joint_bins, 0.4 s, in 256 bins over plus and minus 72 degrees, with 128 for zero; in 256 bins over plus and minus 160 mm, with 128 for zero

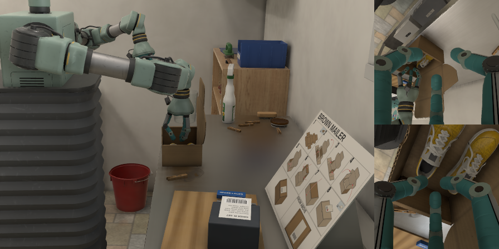R joints 78 1 -94 81 110 -101 113, 469 75 968, -1 -1 -100, 100 -1 -1, 19, tips 0 -23 146, 14 6 145, -14 6 145. L joints 10 78 6 131 127 -109 -30, 360 370 1126, 24 -25 -94, 30 94 -17, 46, tips 0 31 147, 27 -15 146, -27 -16 147. Torso joints 498. Base. Camera 370 -1429 1487, 8 95 -30, 100 -8 2

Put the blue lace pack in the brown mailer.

129 128 130 129 130 125 130 42 128 130 128 128 128 128 127 129 128 128 128 128 128 128 128 128 82 128 128 128 128 128 128 128 128 128 129 128 128 128
